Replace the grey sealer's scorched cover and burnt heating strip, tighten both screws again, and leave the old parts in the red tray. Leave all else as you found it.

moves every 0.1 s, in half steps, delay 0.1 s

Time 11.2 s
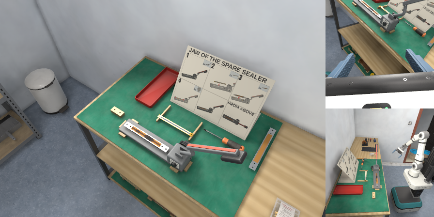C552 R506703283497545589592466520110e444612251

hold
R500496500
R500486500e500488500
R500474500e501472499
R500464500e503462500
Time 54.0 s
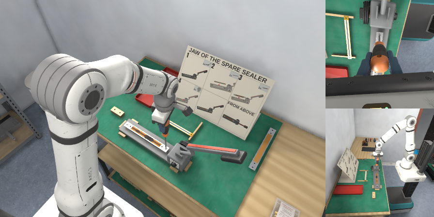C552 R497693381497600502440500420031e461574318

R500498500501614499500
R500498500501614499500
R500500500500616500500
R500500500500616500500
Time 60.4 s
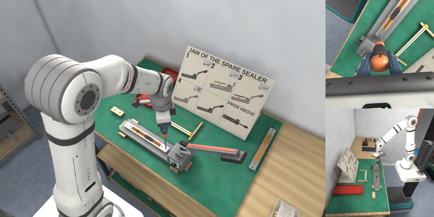C552 R497693380504600499521500598031e460573318

R499498499501616499500
R499500499500606500500
R500506500501566501500
R501514501500516500500
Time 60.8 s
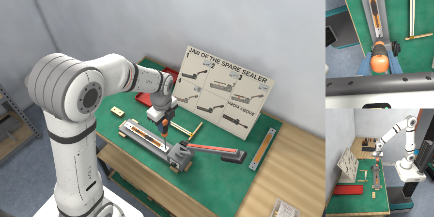C552 R497694380503600497574500568031e461574320

R500512500500456500500
R499504499500410500500
R500504500500388500500
R500504500499382501500
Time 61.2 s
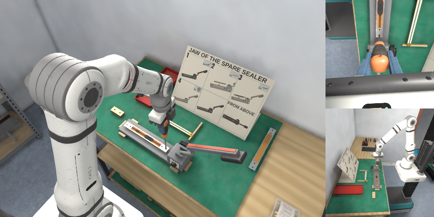C552 R497694380504600499528499596031e461574319

R500504500499382501500
R500504500499384501500
R500504500499384501500
R500504500499382501500
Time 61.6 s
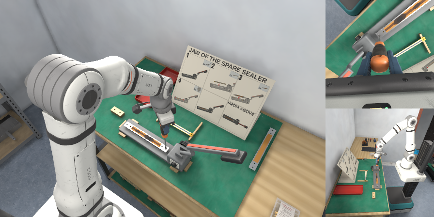C552 R497694380503600502445500583031e461574318

R500504500500382500500
R500504500500382500500
R500504500500382500500
R499504501499384501500
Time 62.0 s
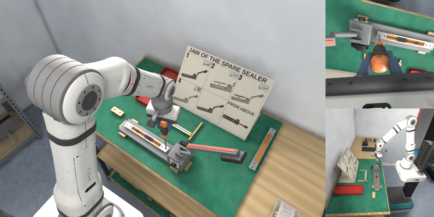C552 R497694380500600504401500511031e461574318

R499504501499384501500
R500504500500382500500
R499504499501382501500
R500504500499382501500
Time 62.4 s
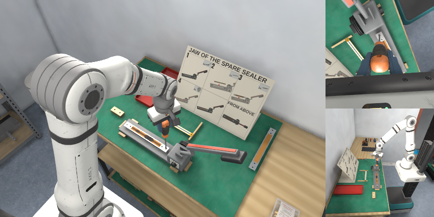C552 R497694380498600502427500431031e462574319

R499504501499382501500
R500504500499382501500
R500504500501384501500
R500504500500384503500
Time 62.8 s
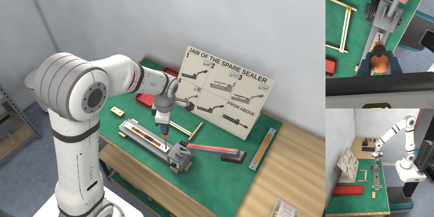C552 R497694380497600499505499400031e462574320

R500504500499382501500
R499504499500390500500
R499504499501430501500
hold
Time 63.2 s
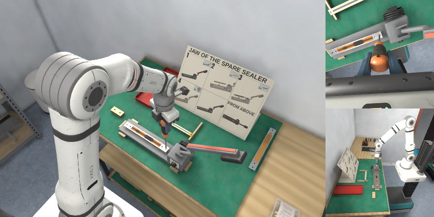C552 R497694380498600497570499429031e462574321

hold
hold
R500496500
R500488500500506500500
R500488500500546500500
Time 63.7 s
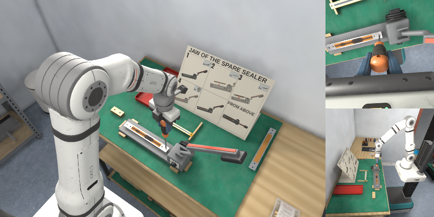C552 R497693380498600497571499429031e462574320

R497494500500590500500
R500500500501612499500
R500500500501616499500
R500500500501614499500
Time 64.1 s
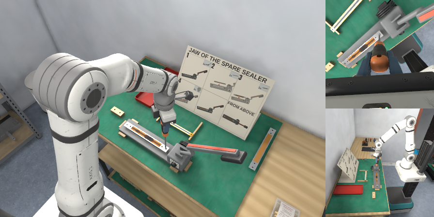C552 R497692380497600499512499401031e462574319

R500500500501614499500
R500500500500616500500
R500498500501616501500
R500498500501614499500
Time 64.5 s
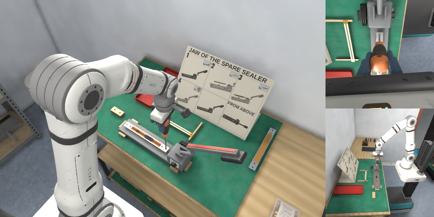C552 R497693380497600502432499427031e461574318

R500498500501614499500
R500500500501616499500
R500500500500616500500
R500500500500616500500
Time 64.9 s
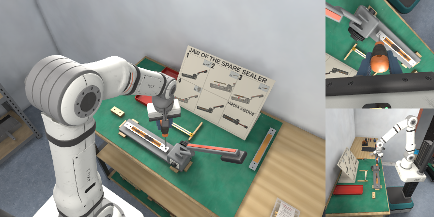C552 R497692380500600504400500505031e460573317

R500500500501616499500
R499498499501614499500
R499498499503614500500
R500500500503616500500
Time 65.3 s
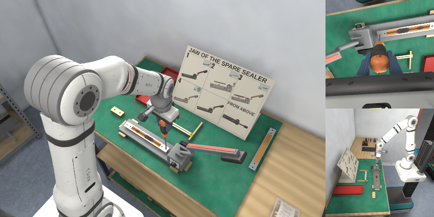C552 R497692380503600502439500579031e460573317

R500500500500616500500
R500498500500616500500
R500498500501616499500
R500500500501616499500
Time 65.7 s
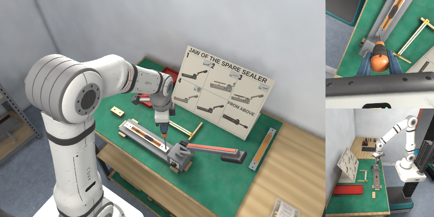C552 R497692380504600499521500598031e460574318

R500502500501606499500
R500508500501566499500
R500512500500516500500
R500510500500456500500
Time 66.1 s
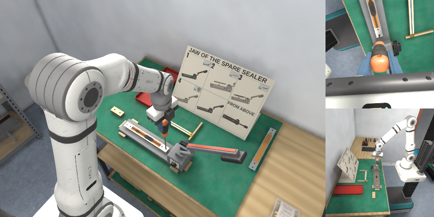C552 R497694380503600497574499568031e461574320

R500504500499410501500
R500504500499388501500
R500504500499382501500
R500504500499382501500
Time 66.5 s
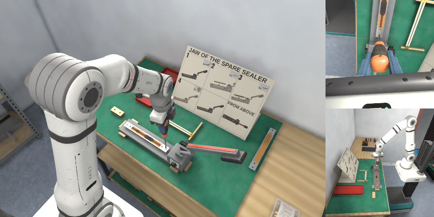C552 R497694380504600499517500599031e460574319

R500504500499384501500
R500504500499384501500
R500504500500382500500
R499504499501382501500
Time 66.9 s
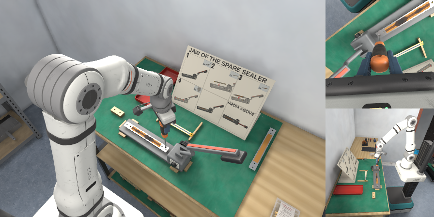C552 R497694380503600502436500577031e460573318

R500504500499384501500
R500504500499382501500
R500504500499382501500
R500504500500382500500
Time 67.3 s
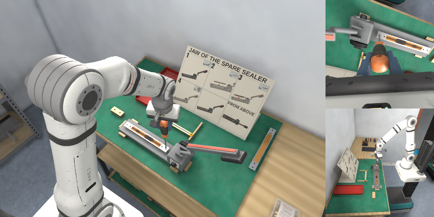C552 R497694380500600503400500500031e461574318

R500504500500384500500
R500504500500384500500
R500504500499382501500
R500504500499382501500
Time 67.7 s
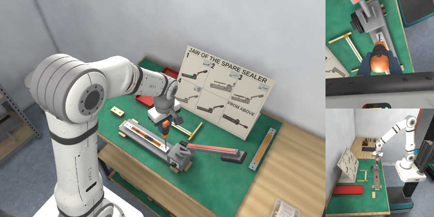C552 R497694380497600502435500424031e462574319

R500504500500382500500
R499504499501384501500
R500504500500384503500
R500504500499382501500
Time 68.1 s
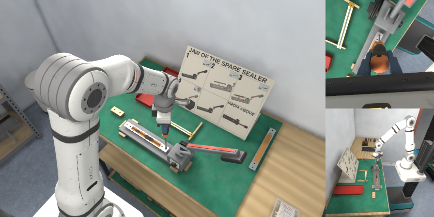C552 R497694380497600498527499404031e462574320

R500504500500390500500
R499504499500430500500
hold
hold
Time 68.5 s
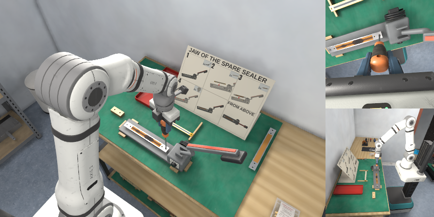C552 R497694380498600497571499430031e462574321

hold
R500490500
R497476503501506501500
R486470511503548500500
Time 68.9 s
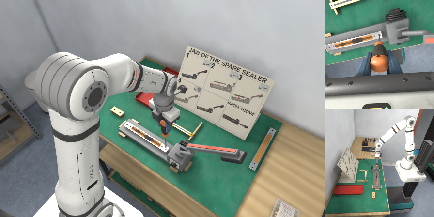C552 R497692381498600497571499430031e461574319

R471474519503592497500
R463482528504610496500
R461488529504612496500
R463494528504612496500
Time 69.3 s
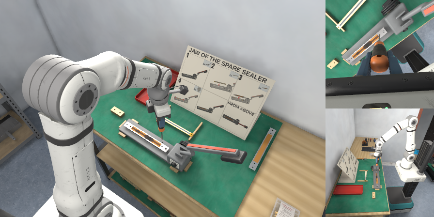C552 R489687386500600501502501400031e458573317

R463496528506612497500
R463496528504610499500
R463496528504610499500
R461498529503610497500
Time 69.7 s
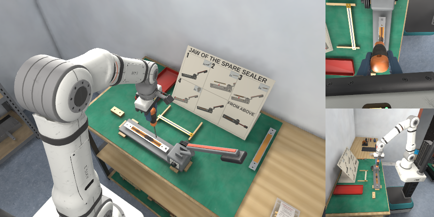C552 R482687391503600502435504424031e455573319

R460500528504610499500
R460500528504612499500
R460498528503612500500
R460500528504614501500
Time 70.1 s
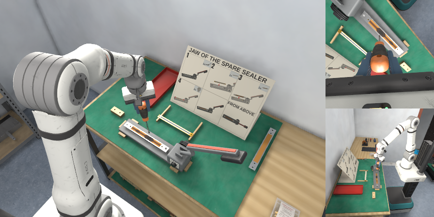C552 R473687397506600501400506497031e453574323

R459500529506614500500
R457500528504616499500
R457500530506616500500
R456502532506616500500
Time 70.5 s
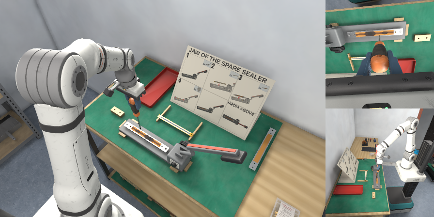C552 R464687403506600498433505574031e451576328

R454502530506618500500
R454504530507618499500
R459504529507610499500
R470504521506582500500
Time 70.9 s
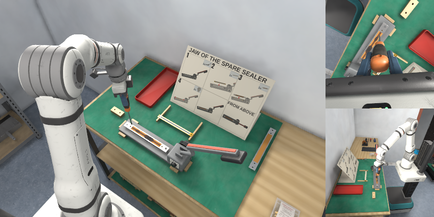C552 R454688410505600498514502599031e448578334

R483506511504550501500
R493504504503522500500
hold
R500498500500500500500
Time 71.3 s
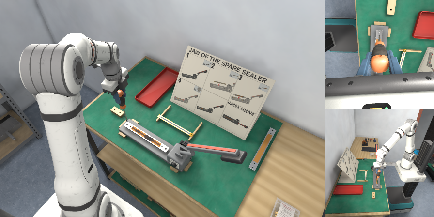C552 R451689412504600499545500589031e447578335

hold
R500502500500502500500
R496518501500514500500
R491532503500524500500
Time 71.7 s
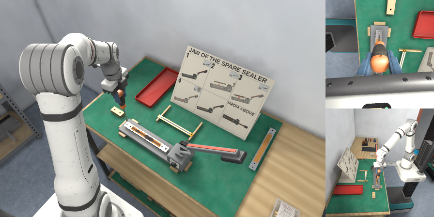C552 R451689412504600498547500588031e447579336

R494532503500518500500
R499522501500500500500
R501512499501452501500
R501506499500406500500
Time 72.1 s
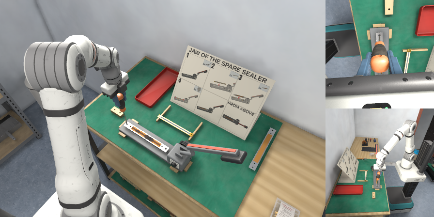C552 R450695413504600498551500586031e447580339

R500506500500386500500
R500506500499382501500
R500506500499382501500
R499506501500380500500
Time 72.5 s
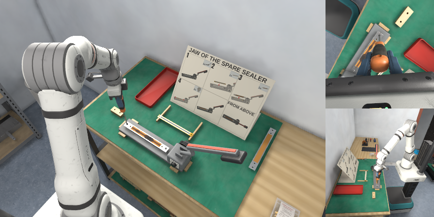C552 R450695413503600501470500595031e447579338

R499506501500380500500
R500506500499382501500
R500506500499382501500
R500506500500380500500
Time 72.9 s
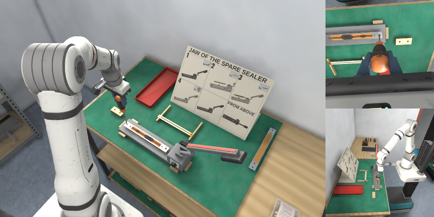C552 R450695413501600503407500537031e448579337

R499506499500380500500
R500506500500380500500
R500506500499380501500
R499506501499382499500
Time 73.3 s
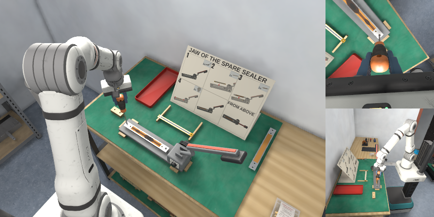C552 R450695413498600503413500451031e449579337

R499506499500382500500
R500506500500380500500
R500506500499380501500
R500506500499382501500
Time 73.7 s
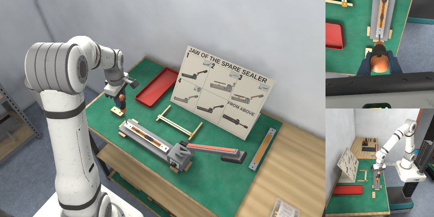C552 R450695413496600500483499402031e449580339

R500506500500382500500
R499506499500380500500
R500506500500380500500
R500506500499388501500
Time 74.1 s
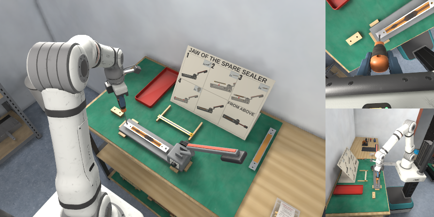C552 R450695413498600497565499424031e448580340

R500506500499430501500
R500506500500474500500
hold
hold
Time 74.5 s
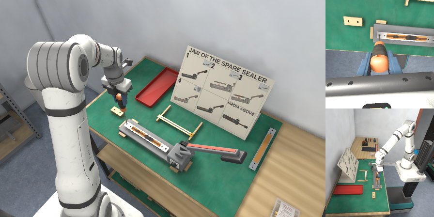C552 R450695413499600496590499457031e448581340

R500496500
R500490500500508500500
R500488500500548500500
R500494500501590499500
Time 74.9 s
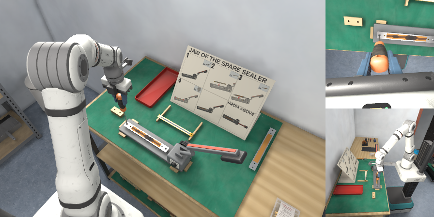C552 R450693413498600496583499444031e448580339

R500498500501610499500
R499500499501614501500
R500500500501616501500
R500500500501616499500
